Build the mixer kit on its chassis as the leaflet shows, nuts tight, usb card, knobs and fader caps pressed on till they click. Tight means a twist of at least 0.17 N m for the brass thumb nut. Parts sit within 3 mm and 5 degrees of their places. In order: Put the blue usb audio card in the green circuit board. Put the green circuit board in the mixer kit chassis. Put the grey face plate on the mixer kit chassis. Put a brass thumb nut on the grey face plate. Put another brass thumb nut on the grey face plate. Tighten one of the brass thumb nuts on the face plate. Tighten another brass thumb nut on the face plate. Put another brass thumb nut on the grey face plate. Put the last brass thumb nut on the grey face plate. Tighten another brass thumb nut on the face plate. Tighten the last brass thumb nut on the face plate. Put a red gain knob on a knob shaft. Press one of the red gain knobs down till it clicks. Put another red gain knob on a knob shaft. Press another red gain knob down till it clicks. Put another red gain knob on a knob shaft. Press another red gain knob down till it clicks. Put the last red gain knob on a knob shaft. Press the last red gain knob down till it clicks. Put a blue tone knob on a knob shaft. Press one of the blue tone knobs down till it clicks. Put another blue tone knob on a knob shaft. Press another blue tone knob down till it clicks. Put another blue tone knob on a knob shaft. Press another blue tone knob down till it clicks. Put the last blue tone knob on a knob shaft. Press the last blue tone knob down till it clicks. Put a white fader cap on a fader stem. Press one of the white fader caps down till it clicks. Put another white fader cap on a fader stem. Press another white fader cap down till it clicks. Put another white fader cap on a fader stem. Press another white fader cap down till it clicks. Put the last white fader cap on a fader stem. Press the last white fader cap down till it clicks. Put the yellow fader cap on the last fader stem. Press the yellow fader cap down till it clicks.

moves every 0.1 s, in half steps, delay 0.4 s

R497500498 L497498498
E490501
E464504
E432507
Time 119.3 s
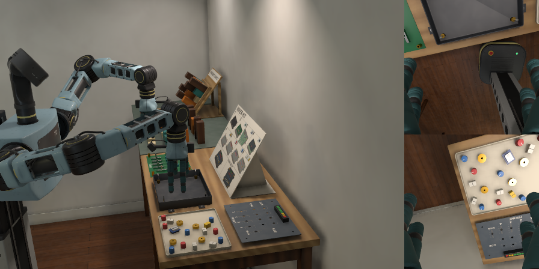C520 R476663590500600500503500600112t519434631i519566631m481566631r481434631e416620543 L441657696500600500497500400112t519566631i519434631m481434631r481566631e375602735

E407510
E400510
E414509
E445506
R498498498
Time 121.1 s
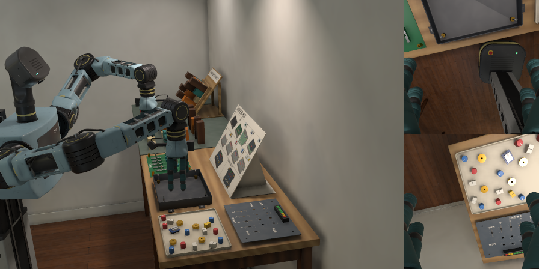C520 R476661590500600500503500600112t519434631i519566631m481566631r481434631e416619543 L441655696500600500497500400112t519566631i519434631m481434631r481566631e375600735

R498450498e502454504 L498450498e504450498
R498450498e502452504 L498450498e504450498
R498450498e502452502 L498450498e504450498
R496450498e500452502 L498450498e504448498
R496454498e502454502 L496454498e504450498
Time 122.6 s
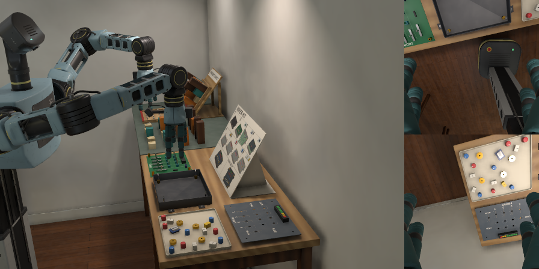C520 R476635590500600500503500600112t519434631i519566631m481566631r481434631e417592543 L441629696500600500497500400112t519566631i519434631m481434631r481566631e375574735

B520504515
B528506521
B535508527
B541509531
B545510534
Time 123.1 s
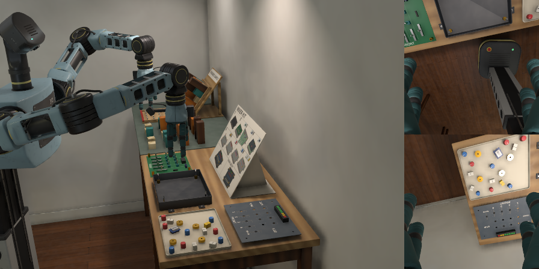C520 R479634593500600500501500600112t519434631i519566631m481566631r481434631e419592544 L442628697500600500499500400112t519566631i519434631m481434631r481566631e376573736

B548511537
B549512538
B548512537
B546511536
B543510533
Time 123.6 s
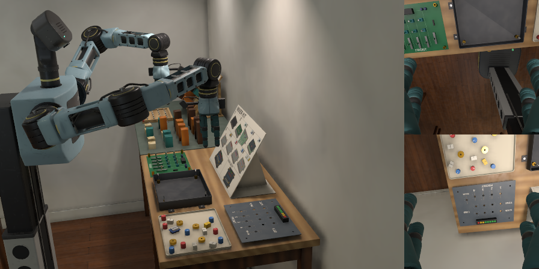C520 R504635614500600500490500599112t519434631i519566631m481566631r481434631e447592558 L456629714500600500511500401112t519566631i519434631m481434631r481566631e384573744

B538509529
B532507524
B524505518
B515503512
hold
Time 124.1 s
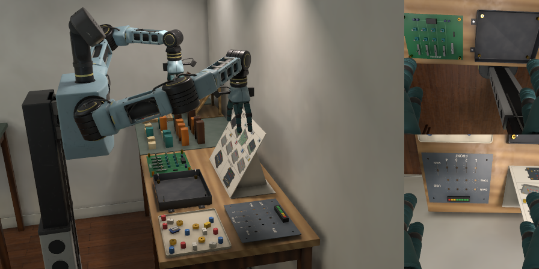C520 R529635644500600500476500597112t519434631i519566631m481566631r481434631e481592580 L467629736500600500524500403112t519566631i519434631m481434631r481566631e392574756

hold
hold
hold
hold
hold
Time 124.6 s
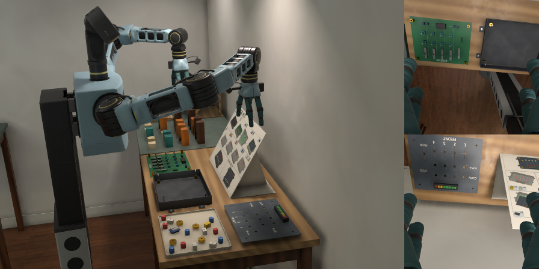C520 R537635655500600500472500596112t519434631i519566631m481566631r481434631e494592591 L470629744500600500529500404112t519566631i519434631m481434631r481566631e395574761

hold
hold
hold
hold
hold
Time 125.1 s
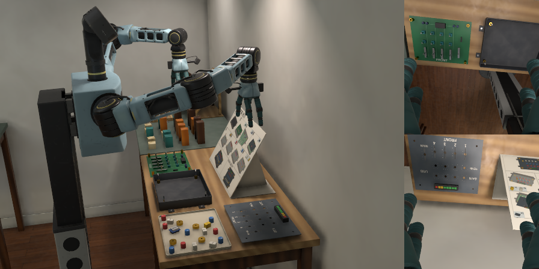C520 R536635655500600500472500596112t519434631i519566631m481566631r481434631e494592591 L470629744500600500529500404112t519566631i519434631m481434631r481566631e395573761

hold
R493500496501492498500t500504500i500496500m500496500r500504500 L498500501500510500500t500495500i500505500m500505500r500495500
R483498493501480496500t500512500i500488500m500488500r500512500 L493498504500522500500
R466496488504458495500t500512500 L488498511500546500500t500495500i500505500m500505500r500495500
R451496483504438493500t500511500i500489500m500489500r500511500 L483498516500568500500t500495500i500505500m500505500r500495500
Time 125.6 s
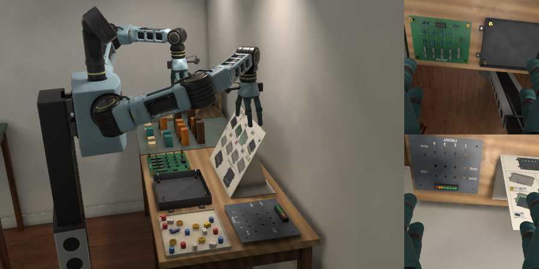C520 R536635654500600500472500596112t519434631i519566631m481566631r481434631e494592591 L470629744500600500529500404112t519566631i519434631m481434631r481566631e395574761

R437496479507420492500t500511500i500490500m500490500r500510500 L481498523501588498500t500496501i500506502m500506502r500494502
R428496475509410492500t500511500i500489500m500489500r500511500 L479500529501600498500t500484502i500525503m500525503r500475503
R423496471511404493500t500511500i500489500m500489500r500511500 L478510531502608499500t500494501i500509502m500509502r500491502
R422498469512400493500t500511500i500490500m500490500r500510500 L478526531502612501500t500484501i500524500m500524500r500476500
R420498466512400495500t500511500i500489500m500489500r500511500 L478548531502612501500t500508498i500488497m500488497r500512497
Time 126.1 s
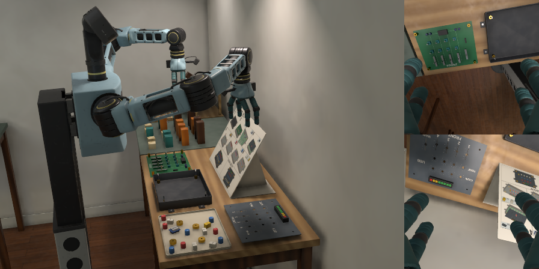C520 R530635653504600502445500584088t519448631i519553632m481553632r481447632e494592585 L468629746500600500496500400101t519559631i519441631m481441631r481559631e394576762

R421498464513400498500t500512500i500489500m500489500r500511500 L478572531502612501500
R421504462514400502500t500507499i500489499m500489499r500511499 L478596531502612501500
R422516460513400504500t500506499i500494499m500494499r500506499 L476616531502612501500
R423538458513400506500t500503500i500495500m500495500r500505500e477534445 L476628531502610501500
R423560457512400508500t500503499i500495499m500495499r500505499 L476636531502610501500
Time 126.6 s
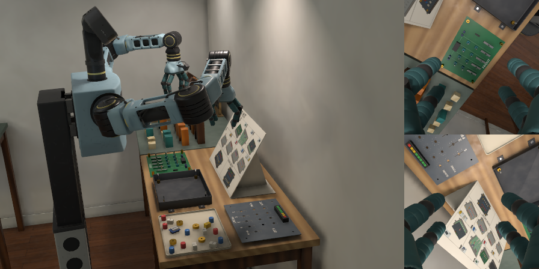C520 R513634646504599515402501522055t519466632i519537632m481538632r481463632e491595567 L464635754501600500422500438078t519549633i519455633m481455633r481545633e389587767

R426586455512400510500t500514496i500478494m500478494r500522494 L478636531500612500500
R426610453511400512500t500506499i500491498m500491498r500509498 L478636531501612498500
R429626452509400513500t500497501i500502501m500502501r500498501 L476636532502612499500
R431634452507400512500 L476636532502610499500
R433636453504400514500 L479634529502602499500e531464507
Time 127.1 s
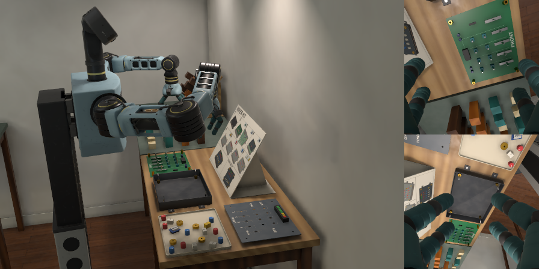C520 R495642638486597522416500446036t519474630i519527631m481527631r481473631e486603554 L459663762500600499402500522098t519557631i519443631m481443631r481557631e383606770

R434636454504400516500e506550516 L481628528502592499500
R436636454502400515500e511548526 L486610521502570499500
R440636455500402515500e516550538 L492590514502548499500
R445634459497410512500r500499500e517554547 L496562507501526498500
R452628465497422510500 L498538501
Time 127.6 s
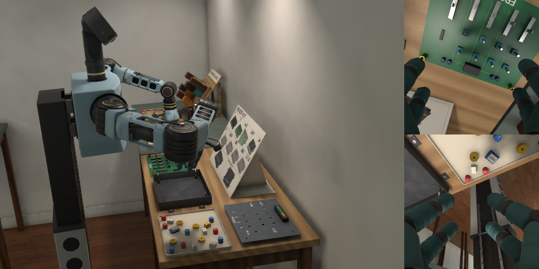C520 R479672627464593507480499402034t519474631i519525631m481525631r481475631e482616548 L454694769499600499453501588098t519557631i519443631m481443631r481557631e383610771

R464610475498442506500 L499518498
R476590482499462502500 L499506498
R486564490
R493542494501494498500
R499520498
